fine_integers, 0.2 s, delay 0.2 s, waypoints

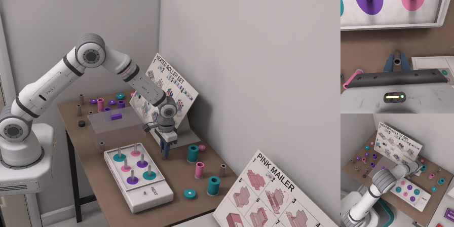R 626 -11 41, 0 0 -100, -31 95 0, 19. Base. Camera 350 -1252 1085, 19 81 -56, 98 -19 5
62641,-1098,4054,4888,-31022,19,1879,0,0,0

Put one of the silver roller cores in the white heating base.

58523,-1305,11054,4794,-31061,23,35,14,0,1
